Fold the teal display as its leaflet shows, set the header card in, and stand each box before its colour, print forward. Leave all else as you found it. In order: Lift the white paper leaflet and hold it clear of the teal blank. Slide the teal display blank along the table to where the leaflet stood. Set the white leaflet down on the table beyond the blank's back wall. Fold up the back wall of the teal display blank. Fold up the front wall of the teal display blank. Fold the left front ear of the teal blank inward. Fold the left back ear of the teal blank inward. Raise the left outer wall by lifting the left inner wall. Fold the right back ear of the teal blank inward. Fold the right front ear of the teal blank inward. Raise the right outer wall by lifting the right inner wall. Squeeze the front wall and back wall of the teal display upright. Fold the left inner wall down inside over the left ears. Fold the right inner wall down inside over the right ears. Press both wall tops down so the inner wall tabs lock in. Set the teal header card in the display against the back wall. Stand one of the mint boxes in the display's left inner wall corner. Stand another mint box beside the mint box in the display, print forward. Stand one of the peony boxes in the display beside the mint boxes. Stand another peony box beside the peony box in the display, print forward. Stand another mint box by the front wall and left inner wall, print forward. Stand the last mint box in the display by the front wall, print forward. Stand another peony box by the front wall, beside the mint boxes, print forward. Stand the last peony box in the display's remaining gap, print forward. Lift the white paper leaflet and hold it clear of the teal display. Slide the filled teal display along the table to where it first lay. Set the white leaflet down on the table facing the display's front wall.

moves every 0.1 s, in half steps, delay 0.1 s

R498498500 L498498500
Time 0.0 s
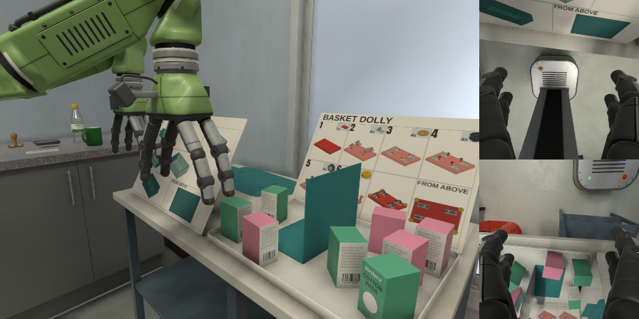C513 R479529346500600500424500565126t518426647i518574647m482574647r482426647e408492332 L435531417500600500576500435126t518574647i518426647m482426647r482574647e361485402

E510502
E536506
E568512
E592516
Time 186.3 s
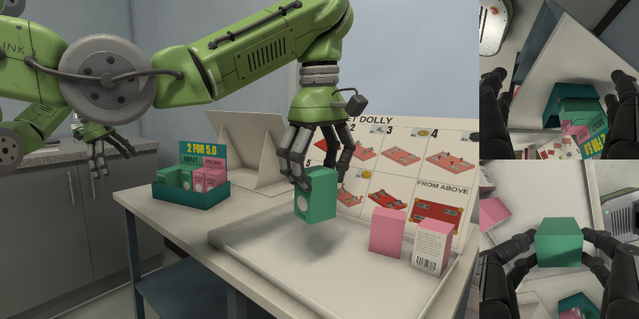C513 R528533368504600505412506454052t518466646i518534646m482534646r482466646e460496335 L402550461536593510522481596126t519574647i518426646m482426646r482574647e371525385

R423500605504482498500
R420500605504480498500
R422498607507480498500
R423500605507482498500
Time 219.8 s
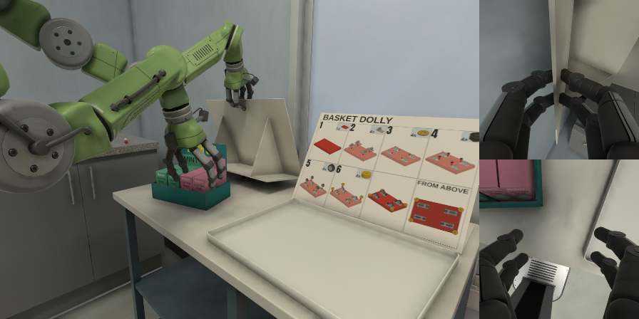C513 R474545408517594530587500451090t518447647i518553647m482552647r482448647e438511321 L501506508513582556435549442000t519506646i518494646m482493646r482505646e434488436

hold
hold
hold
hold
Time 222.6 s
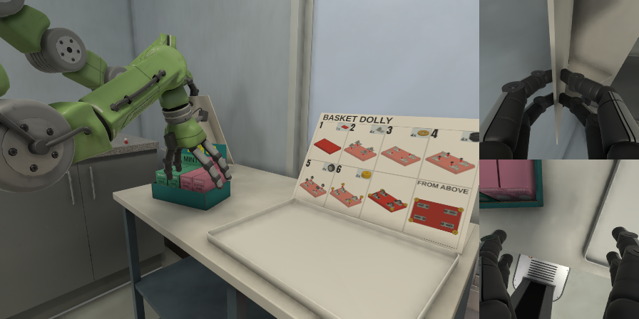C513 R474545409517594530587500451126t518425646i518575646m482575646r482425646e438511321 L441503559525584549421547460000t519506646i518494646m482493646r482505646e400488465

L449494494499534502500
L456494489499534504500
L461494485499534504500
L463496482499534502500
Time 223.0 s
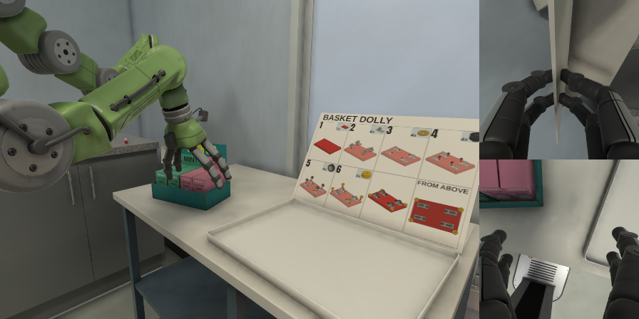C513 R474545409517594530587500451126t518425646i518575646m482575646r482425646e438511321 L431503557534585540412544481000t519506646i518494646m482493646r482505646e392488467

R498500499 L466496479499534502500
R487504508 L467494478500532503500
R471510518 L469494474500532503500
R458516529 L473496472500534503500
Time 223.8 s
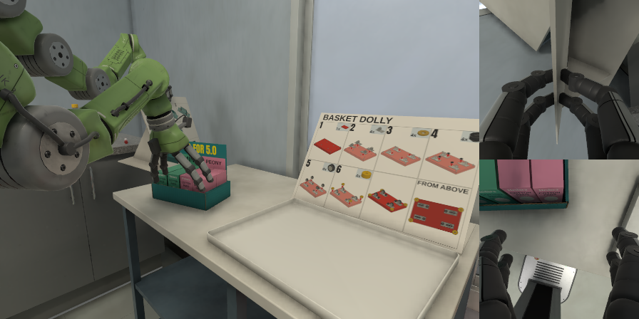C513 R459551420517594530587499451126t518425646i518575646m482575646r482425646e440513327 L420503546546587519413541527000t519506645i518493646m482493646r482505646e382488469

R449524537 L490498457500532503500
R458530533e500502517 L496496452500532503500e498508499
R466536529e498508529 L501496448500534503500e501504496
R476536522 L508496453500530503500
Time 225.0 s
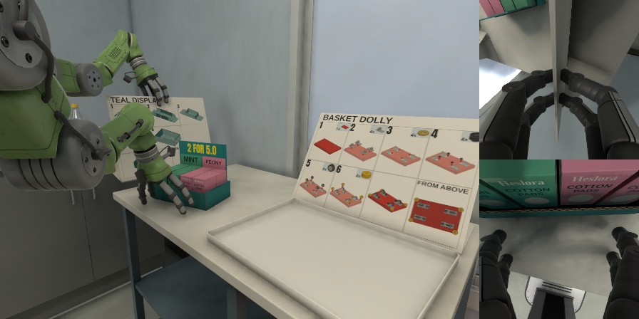C513 R446573435517594529587499451126t518425646i518575646m482575646r482425646e439518339 L422504525547588498433537564000t519506645i518493646m482493646r482505646e382485459

hold
hold
L498496496
hold
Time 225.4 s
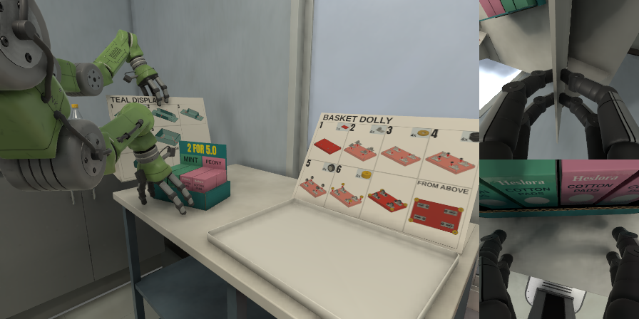C513 R446573435517594529587500451126t518425646i518575646m482575646r482425646e439518339 L422504525547588498433537564000t519506645i518493646m482493646r482505646e382486459

R502498497 L501496496
hold
hold
hold
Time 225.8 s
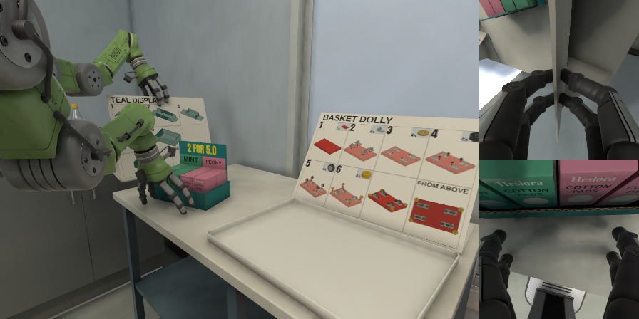C513 R447573435517594529587500451126t518425646i518575646m482575646r482425646e439518339 L422504525547588498433537564000t519506645i518493646m482493646r482505646e382486459

R501500498 L498496496
R503500502
R507498510
R511498516
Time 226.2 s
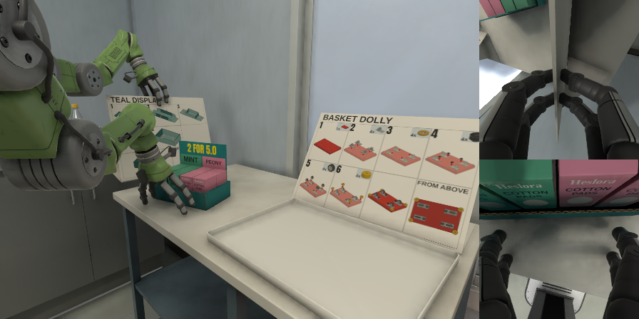C513 R447573436517594529587500451126t518425646i518575646m482575646r482425646e439518340 L422504525547588498433537564000t519506645i518493646m482493646r482505646e382486459

R513498522500502500500
R515498526500506500500
R519498534500510500500
R521498541501512498500
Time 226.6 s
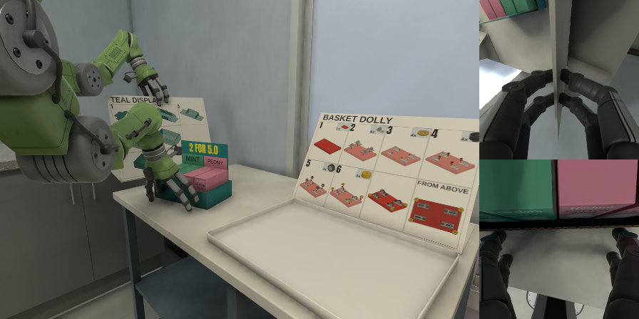C513 R451573443518594528585499448126t518425646i518575646m482575646r482425646e440516347 L422504525547588498433537564000t519506645i518493646m482493646r482505646e382486459

R525498546503516500500 L500496497499500502500
R527496548502518501500
R528498546500520500500
R529498544501520498500
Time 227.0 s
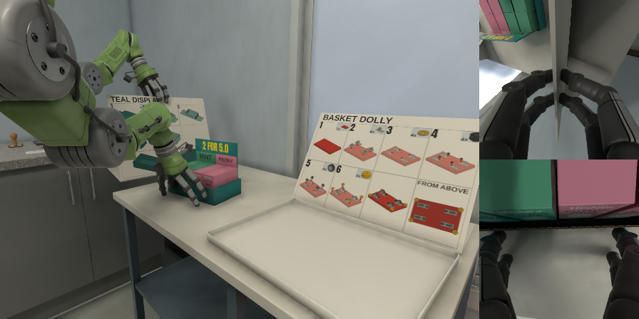C513 R457573454522594526577499437126t518425646i518575646m482575646r482425646e441513360 L422504525547588497433537564000t519506645i518493646m482493646r482505646e382485459

R532496544501518498500 L499496494
R536496542502516501500
R538498539502512501500t501501500
R541498536500510500500
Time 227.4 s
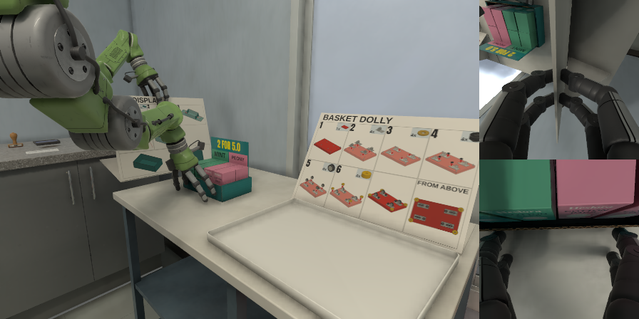C513 R465573463525594523569500428126t518425646i518575646m482575646r482425646e443508372 L422504525547588497433537564000t519506645i518493646m482493646r482505646e382485459

R543498533501508498500
R546496532503506500500
R547496528t500501501
R548498526
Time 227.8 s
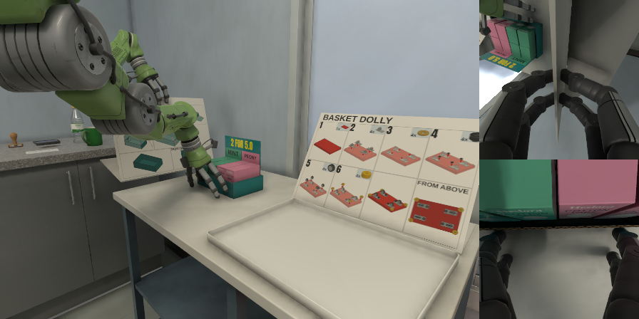C513 R475573471526594522566500425126t519425646i518575646m482575646r482425646e448503381 L422504525547588497433537564000t519506645i518493646m482493646r482505646e382485459

R545498524
R544496521500498500500 Li500528484m500532480
R540496517500496500500
R532498514501496498500
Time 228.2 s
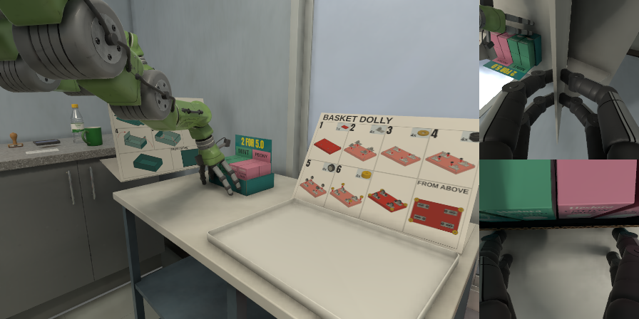C513 R484573477525594522567500426126t519426647i518575646m482575646r482425646e453496388 L422504525547588497433537564000t519506645i518493646m482493646r482505646e382485459

R524498511501496498500
R520496507t500500499
R513496502
R506498499502498501500i500499500
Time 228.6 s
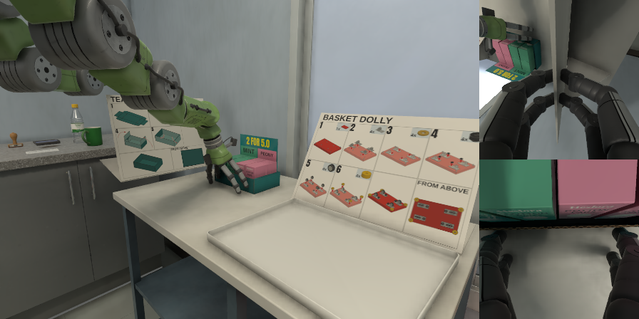C513 R489573479525594523568499427126t519426646i518575646m482575646r482425646e455492392 L422504525547588497433537564000t519506645i518493646m482493646r482505646e382485459

R502498497t500499500
R501496496500500500500
Ri500499501
hold
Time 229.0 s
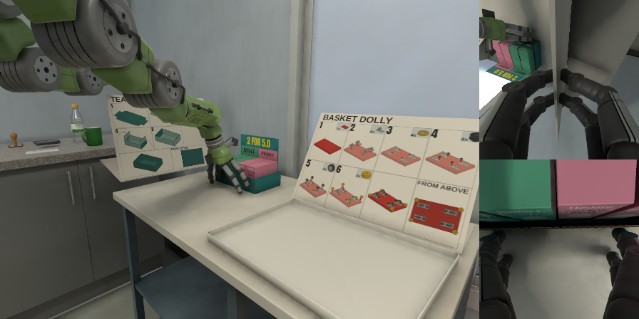C513 R489573479525594523569500427126t519425646i518575646m482575646r482425646e456492392 L422504525547588497433537564000t519506645i518493646m482493646r482505646e382485459

hold
hold
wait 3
R484490481
R472480461
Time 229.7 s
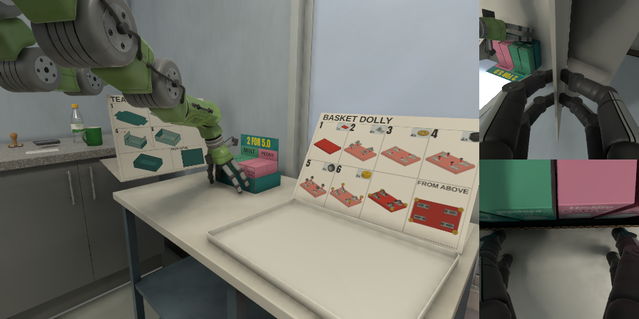C513 R488572478525594523569500427126t519425646i518575646m482575646r482425646e455494390 L422504525547588497433537564000t519506645i518493646m482493646r482505646e382485459

R475472441500506503500
R485460426500510507500
R497452410498514509500
R506446402497518510500
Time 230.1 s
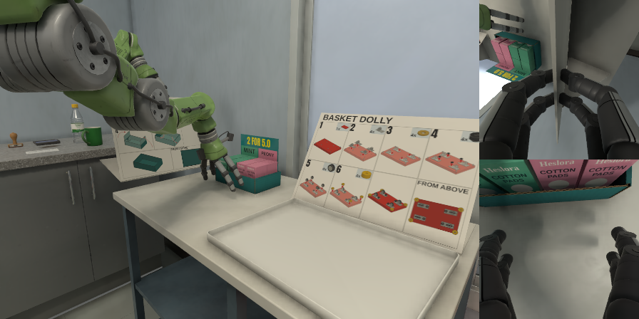C513 R485564463523595522564503423126t519425646i518575646m482575646r482425646e452504374 L422504524547588497433537564000t519506645i518493646m482493646r482505646e382485459

R514448398497520510500
R523454397494520511500
R534464395494520511500
R544472395494520511500
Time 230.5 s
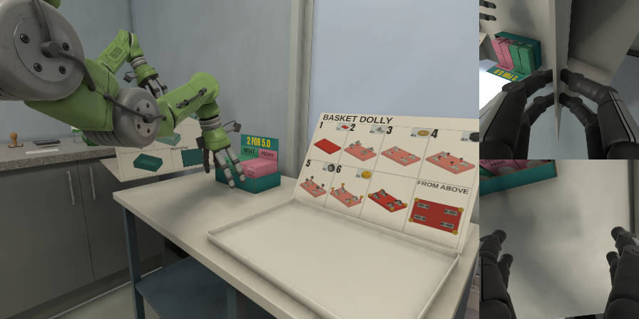C513 R490554441518597518551506414126t519425646i518575646m482575646r482425646e452507359 L422504525547588497433537564000t519506645i518493646m482493646r482505646e382485459

R553482397494520511500
R560486400496520509500
R563488400496520509500
R563490400494520508500
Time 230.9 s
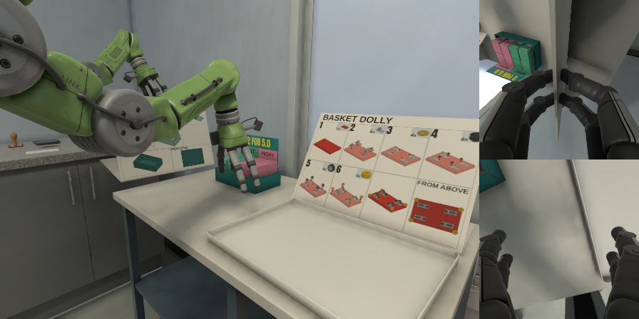C513 R502550420513598513538508408126t519425646i518575646m482575646r482425646e454508348 L422504525547588497433537564000t519506645i518493646m482493646r482505646e382485459

R563490400494520508500
R563490400494520508500
R560490400494520508500
R562490399494520508500
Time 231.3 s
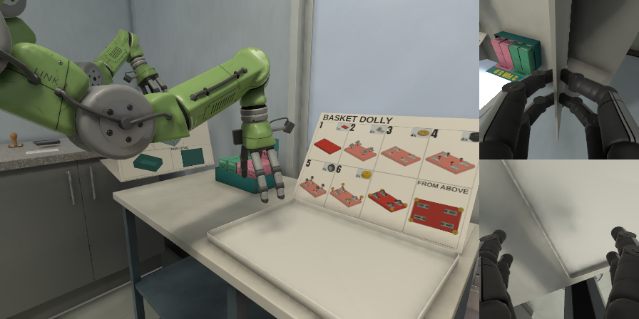C513 R515548399509599509523506403126t519425646i518575646m482575646r482425646e456506342 L422504525547588497433537564000t519506645i518493646m482493646r482505646e382485459

R563488400494520508500
R562490401494520508500
R561490403492520507500
R558490406492518507500
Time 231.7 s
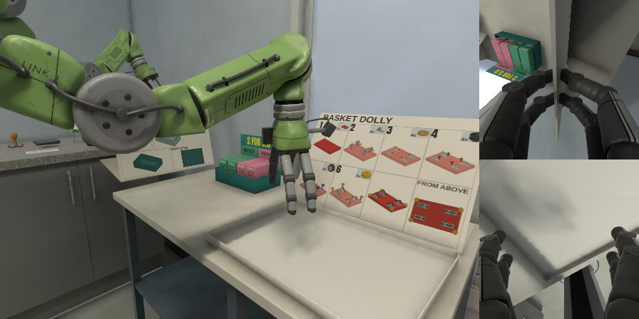C513 R529546378504600504508503400126t519425646i518575646m482575646r482425646e462503338 L422504525547588497433537564000t519506645i518493646m482493646r482505646e382485459

R547492425494514505500
R533492447496510502500 Lt500478487
R519494464497506500500
R512496474497504500500
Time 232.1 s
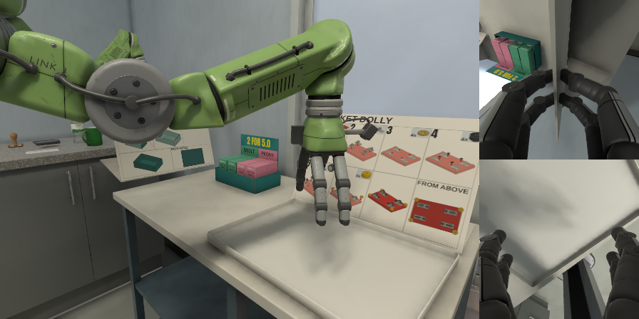C513 R537545365501600501500501400126t519425646i518575646m482575646r482425646e466500336 L422504524547588497433537564000t519506645i518493646m482493646r482505646e382485459

R510498480499504502500
R510498483499504502500
R507498488
hold
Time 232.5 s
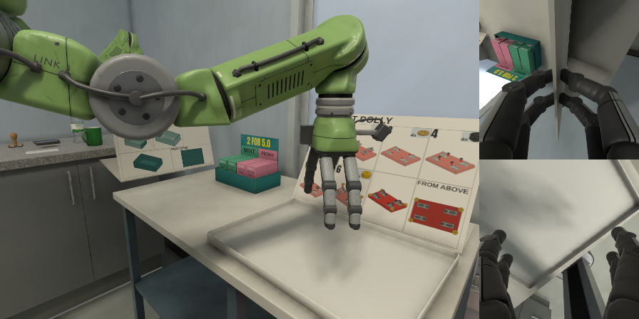C513 R539544362500600500497500400126t519425646i518575646m482575646r482425646e468499336 L422504524547588497433537564000t519506645i518493646m482493646r482505646e382485459

hold
hold
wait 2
R498502499
hold
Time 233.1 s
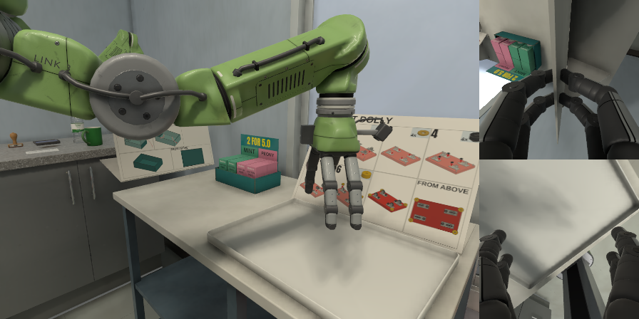C513 R539544362500600500497500400126t519425646i518575646m482575646r482425646e468499336 L422504524547588497433537564000t519506645i518493646m482493646r482505646e382485459

hold
hold
R500494497 L498492496
R500482497e502482501 L498480496e500480500
R500468497e502464501 L500464497e500466500
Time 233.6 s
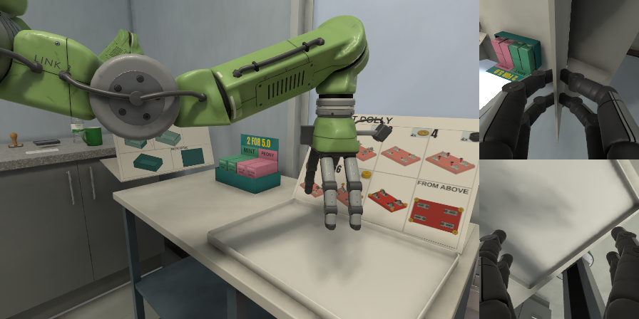C513 R539544362500600500498500400126t519425646i518575646m482575646r482425646e468498336 L422503524547588497433537564000t519506645i518493646m482493646r482505646e382483459

R500454497e502454501 L500450497e500454503
R498448496e502452501 L498442496e500448503
R500446497e503450502 L498442496e500448503
R500452497e502454501 L498450496e502454501
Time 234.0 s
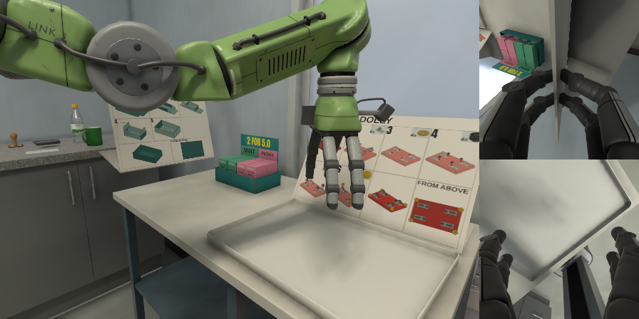C513 R539533362500600500498500400126t519425646i518575646m482575646r482425646e468487336 L422492525547588497433537564000t519506645i518493646m482493646r482505646e382472459

R500458497e502458501 L500456497e502458501
R500466497e502462501 L500462497e502464501
R498480499e500474500 L498476496e500476500
L498490496
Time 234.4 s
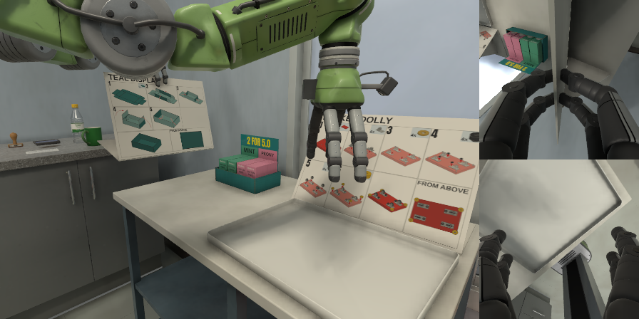C513 R539525362500600500497500400126t519425646i518575646m482575646r482425646e468479336 L422484525547588497433537564000t519506645i518493646m482493646r482505646e382465459

hold
hold
hold
hold
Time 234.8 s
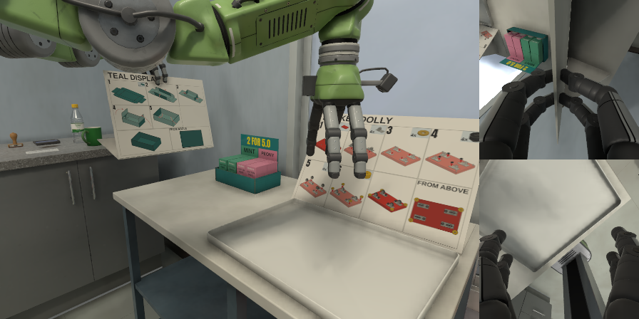C513 R539525362500600500498500400126t519425646i518575646m482575646r482425646e468479336 L422484525547588497433537564000t519506645i518493646m482493646r482505646e382465459

B497503500
B488511500
B477522500
B468531500
R481486498 B465534500
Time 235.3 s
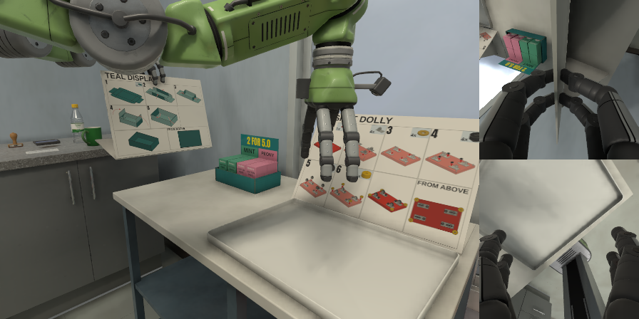C513 R532526362499600500497500400126t519425646i518575646m482575646r482425646e455479336 L416484524546589498433537564000t519506645i518493646m482493646r482505646e369465459

B467531500
B476523501
B488511500
hold
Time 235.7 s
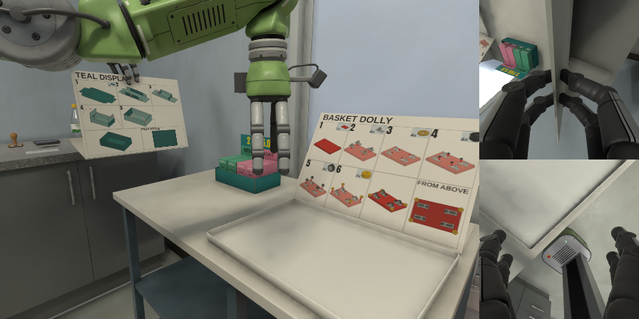C513 R509523363501600500498500400126t519425646i518575646m482575646r482425646e441479337 L391484525548588497433538564000t519506645i518493646m482493646r482505646e355465459

hold
hold
hold
hold
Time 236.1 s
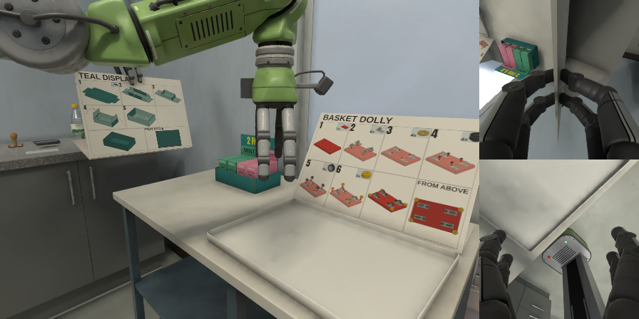C513 R515526362499600500497500400126t519425646i518575646m482575646r482425646e442479336 L399484524546589497433537564000t519506645i518493646m482493646r482505646e356465459

hold
hold
hold
hold
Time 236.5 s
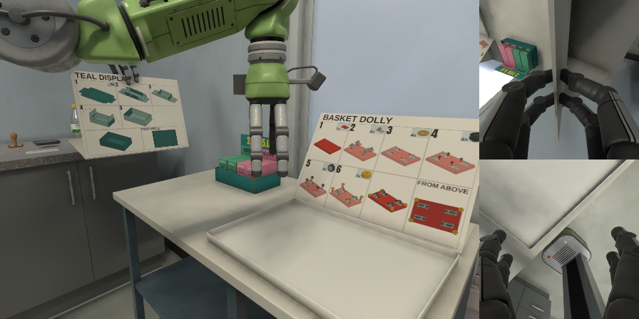C513 R511524362500600500498500400126t519425646i518575646m482575646r482425646e441479336 L394484525547588497433538564000t519506645i518493646m482493646r482505646e355465459

L508500493502502501500t499478486r501471482
L500502493502506501500
L493506492500512500500
Re502502501 L493510490502516501500e502486497
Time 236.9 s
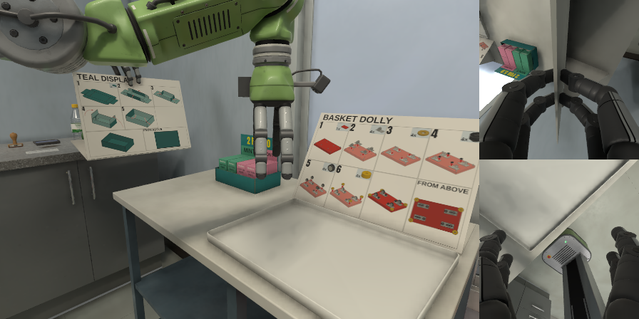C513 R513525362500600500497500400126t519425646i518575646m482575646r482425646e441479336 L396485524546589496435536567000t518506645i518493646m482493646r482505646e355464459

L495516486502522501500
L501520486503526502500
L505522484503530502500
L506520482505534504500
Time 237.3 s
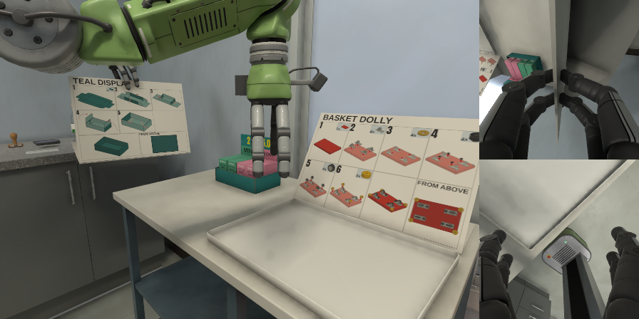C513 R512524362500600500497500400126t519425646i518575646m482575646r482425646e441479336 L395489522544589490447535578000t518506645i518493646m482493646r482505646e356462458

L506518479505534504500
L504516478503532502500
L502514477503534502500
L504512478503534502500
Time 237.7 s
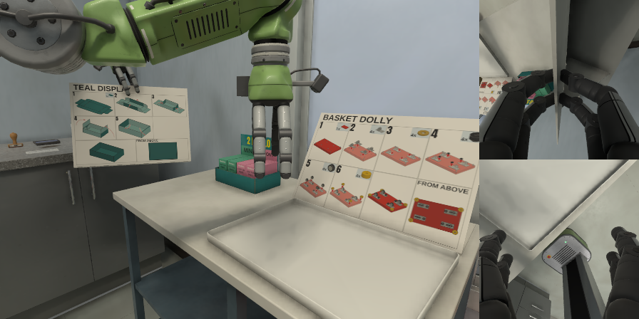C513 R512525362500600500497500400126t519425646i518575646m482575646r482425646e441479336 L397494518538591482468531590000t518506645i518493646m482493646r482505646e358459456

L507512478503534502500
L508510476504534501500
L509508474503532500500
L512506471502532501500
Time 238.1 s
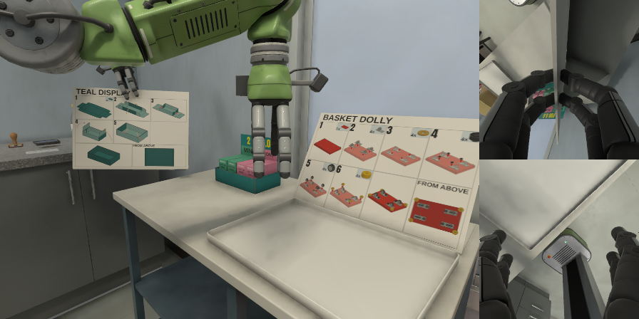C513 R512525362500600500497500400126t519425646i518575646m482575646r482425646e441479336 L398498513531592475492528596000t518506645i518493646m482493646r482505646e360456455

L513504470503534500500
L514504468503534500500
L519502464503534500500
L523502460503534500500
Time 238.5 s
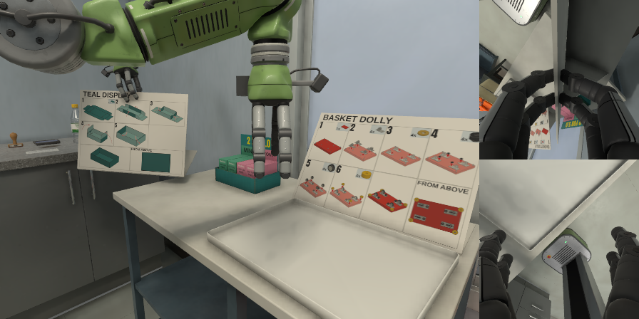C513 R512525362500600500497500400126t519425646i518575646m482575646r482425646e441479336 L401499507524592470517527595000t518506645i518493646m482493646r482505646e363452452

L527502455503534500500
L533502450503534500500
L543502440503534500500
L550502430503532500500
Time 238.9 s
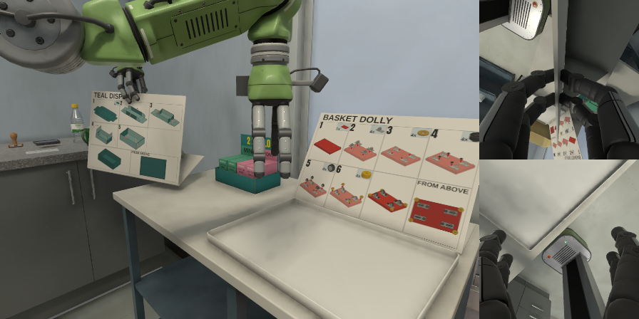C513 R512525362500600500497500400126t519425646i518575646m482575646r482425646e441479336 L408501497516593466541525588000t518506645i518493646m482493646r482505646e368451446

L556502422503528500500
L563500420501524498500
L565500421500518497500
L565502421500514497500
